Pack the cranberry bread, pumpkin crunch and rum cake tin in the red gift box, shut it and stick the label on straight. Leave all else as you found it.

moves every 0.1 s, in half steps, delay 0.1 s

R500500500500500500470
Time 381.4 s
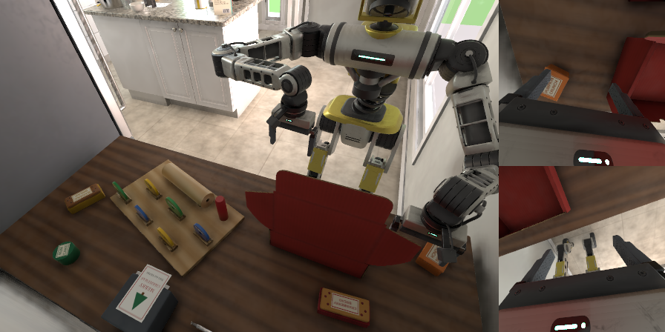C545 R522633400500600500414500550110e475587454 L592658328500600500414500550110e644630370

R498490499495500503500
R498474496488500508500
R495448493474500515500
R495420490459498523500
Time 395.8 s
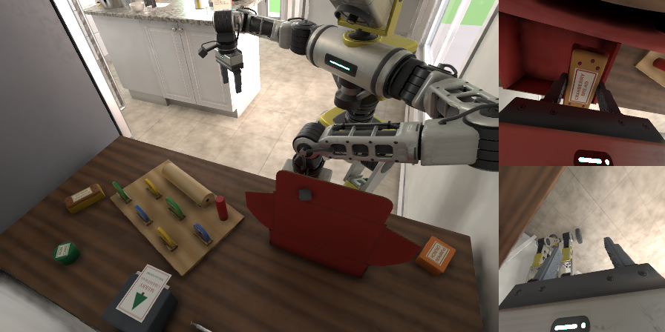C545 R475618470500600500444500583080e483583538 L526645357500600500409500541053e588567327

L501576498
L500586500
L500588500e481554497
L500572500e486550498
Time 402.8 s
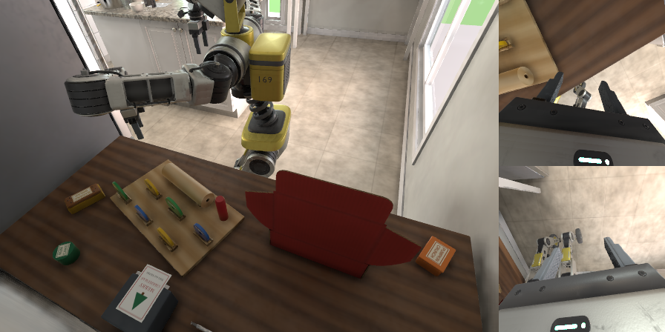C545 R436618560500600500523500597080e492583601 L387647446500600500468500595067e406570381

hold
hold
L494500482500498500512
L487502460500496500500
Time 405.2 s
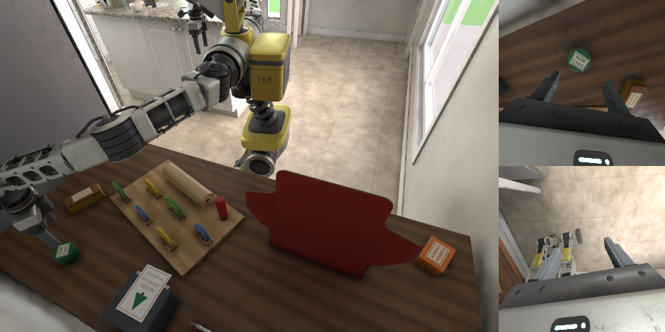C545 R435618561500600500523500597080e492583601 L356652343500600500442500582079e425583358

hold
L499500502
hold
hold
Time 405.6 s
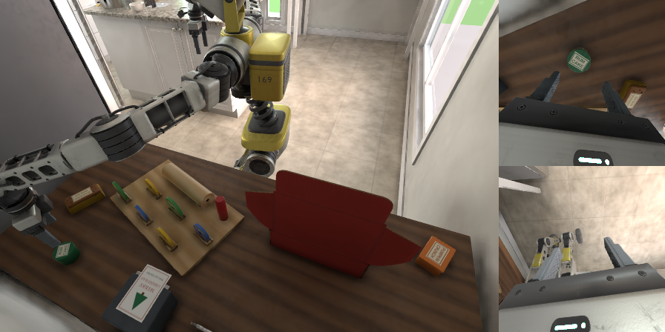C545 R435618561500600500523500597080e492583601 L356652343500600500442500581079e425583358

L498516493
L496534486
L494556482
L493570481
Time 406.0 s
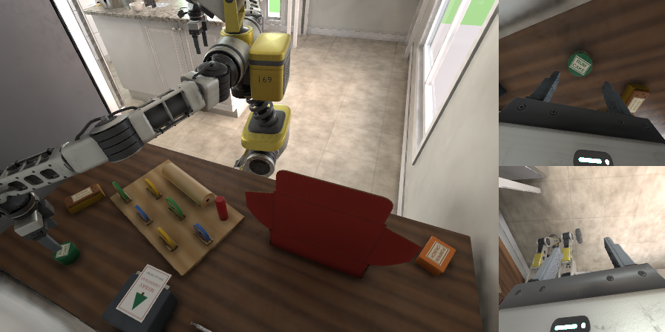C545 R435618561500600500523500597080e492583601 L355657341500600501442500581079e423585359

L496572486
L498564496499500502497
L500550500
L500534500500500500500
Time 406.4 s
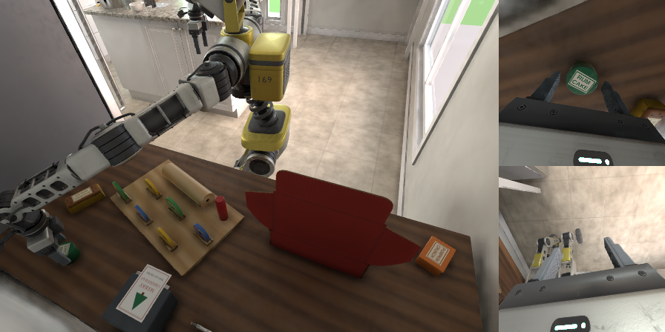C545 R435618561500600500523500597080e492583601 L354673339500600500442500581076e418594364

L498516499500500500497
hold
L501500498500500500497
hold
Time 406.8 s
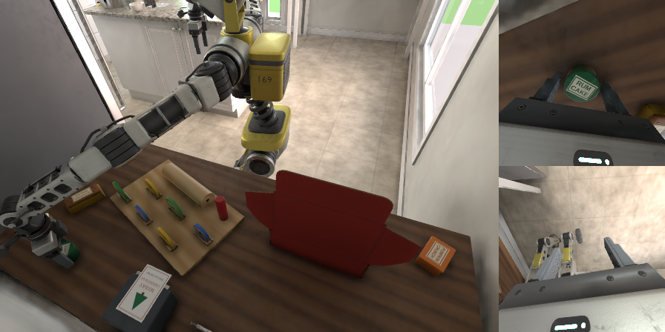C545 R435618561500600500523500597080e492583601 L354675339500600500442500581070e417595366

L500500500500500500497
hold
L500500500500500500497
hold
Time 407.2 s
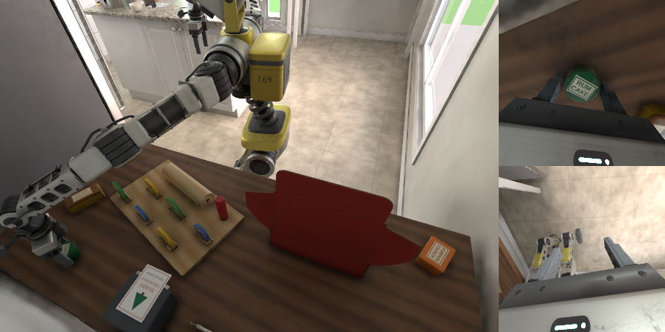C545 R435618561500600500523500597080e492583601 L354675339500600500442500581064e417595365

L500500500498500499497
hold
L500500500500500500497
L500500500
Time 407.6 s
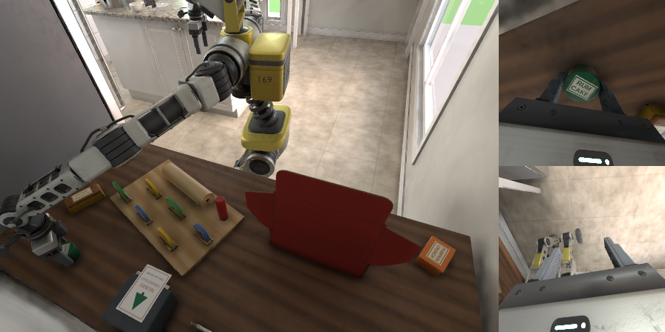C545 R435618561500600500523500597080e492583601 L354675339500600500442500581058e416595366

L500500500500500500497
hold
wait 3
L500496500
L500486500e500484497
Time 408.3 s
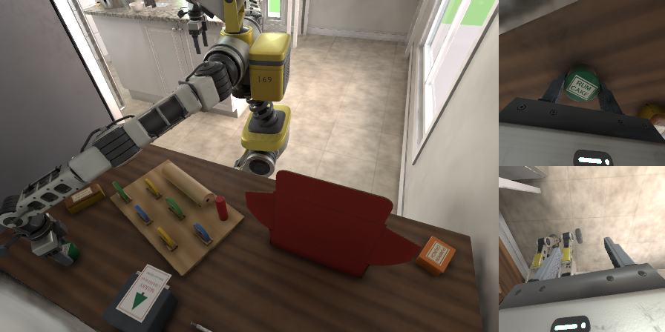C545 R435618561500600500523500597080e492583601 L354675339500600500442500581057e417595366

L500452500
L500416500
L505392504
L507390514
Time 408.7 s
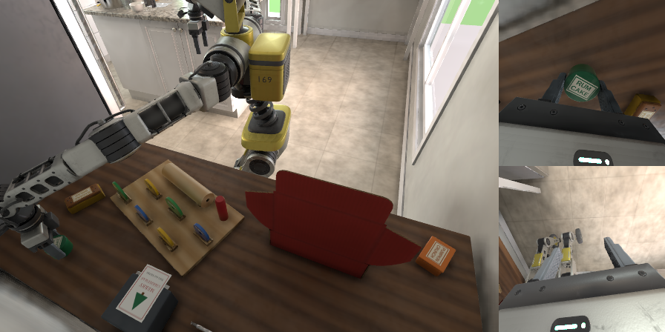C545 R435618561500600500523500597080e492583601 L354662339500600500442500581057e419589363

L515408534
L528436556
L543466582
L551486603
